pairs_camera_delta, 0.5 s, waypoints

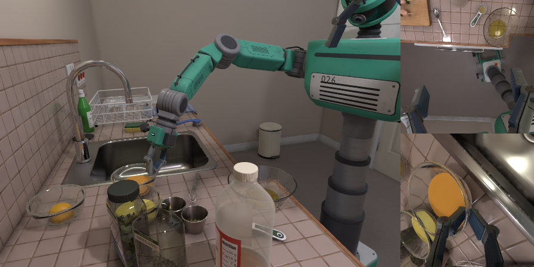R -146 113 783, -29 96 2, 66 19 73, 6. L 283 -144 433, 3 94 35, -49 -29 82, 116. Base. Camera 1327, -3 -94 -35

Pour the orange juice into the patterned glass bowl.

R: position x=-1 y=-25 z=-5 rotation rx=-3.5 ry=-1.7 rz=+3.6 grip=-5 | L: position x=+0 y=+0 z=+0 | base forward=+0 left=+0 turn_left=+0.0
